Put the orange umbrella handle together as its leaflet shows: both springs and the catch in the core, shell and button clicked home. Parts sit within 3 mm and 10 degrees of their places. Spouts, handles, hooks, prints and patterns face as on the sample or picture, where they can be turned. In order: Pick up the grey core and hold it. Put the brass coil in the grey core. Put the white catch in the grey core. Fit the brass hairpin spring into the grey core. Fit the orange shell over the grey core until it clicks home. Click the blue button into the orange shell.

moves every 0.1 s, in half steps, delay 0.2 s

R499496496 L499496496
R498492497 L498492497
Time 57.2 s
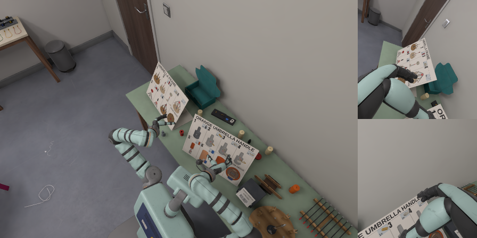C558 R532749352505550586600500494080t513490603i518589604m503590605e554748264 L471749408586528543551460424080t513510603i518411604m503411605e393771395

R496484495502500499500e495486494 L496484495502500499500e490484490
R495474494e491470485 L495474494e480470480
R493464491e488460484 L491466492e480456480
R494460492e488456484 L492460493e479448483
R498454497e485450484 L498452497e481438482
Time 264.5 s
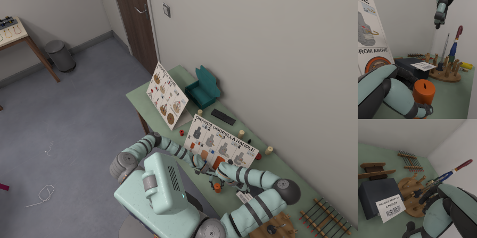C558 R561794325500600500586500448026t513512590i513566592m506536562e583706299 L538828337519549415402514486032t512487605i518443605m503442605e446776391

L496496499464498509500
L496496501464498509500
L496498499466496509500
L497496497466496509500
L496496499464496509500
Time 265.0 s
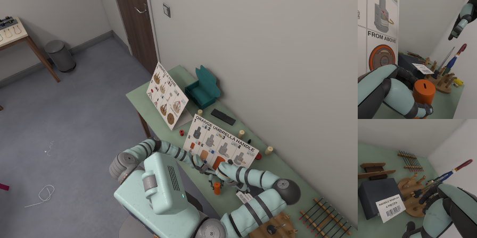C558 R561794325500600500586500448026t513512590i513566592m506536562e583706299 L537826337519519404402500481032t512487605i518443605m503442605e445781386

L496496499466496509500
L497496497469498508500
L497498497471498506500
L497498497477498506500
L496496499484498506500
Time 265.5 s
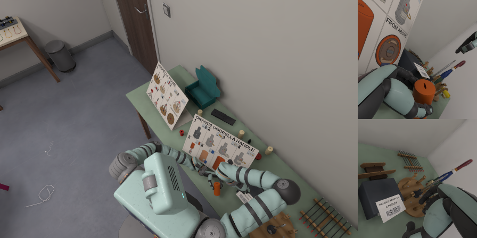C558 R561794325500600500586500448026t513512590i513566592m506536562e583706299 L537825336521490403403485480032t512487605i518443605m503442605e446786381

L496496499489498503500
hold
L499498498504500501500
L498498499514500502500
L498498499523498500500
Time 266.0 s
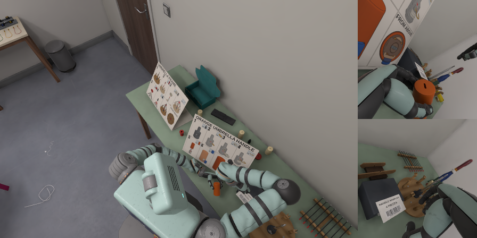C558 R561794325500600500586500448026t513512590i513566592m506536562e583706299 L537825336523480405404479481032t512487605i518443605m503442605e446788379

L500500500529498500500
L500498500533498501500
L498498499535498502500
L499500498535498502500
L501500498533498501500
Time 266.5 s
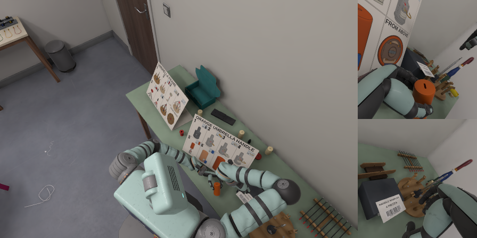C558 R561794325500600500586500448026t513512590i513566592m506536562e583706299 L537826336525504403405484475032t512487605i518443605m503442605e443784384

L500498500533498501500
L499498498533500501500
L499498498531500500500
L499502498527498501500
L501506498522498502500
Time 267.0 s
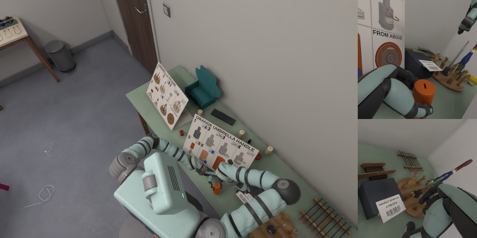C558 R561794325500600500586500448026t513512590i513566592m506536562e583706299 L537828336526535410405492469032t512487605i518443605m503442605e443778390

L499512496520500502500
L499514496516500501500
L499512498515500500500
L497510497512500501500
L497506497508500500500
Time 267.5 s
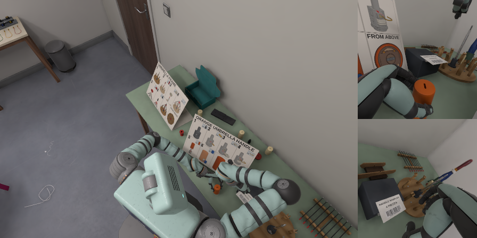C558 R561794325500600500586500448026t513512590i513566592m506536562e583706299 L537832336527552419406497467032t512487605i518443605m503442605e445776392

L499502498506500500500
L499502498506500500500
L498502499
L498500499502500501500t501491499i500505499m501504499
L498500499502500501500t499500500i499500500m500500501
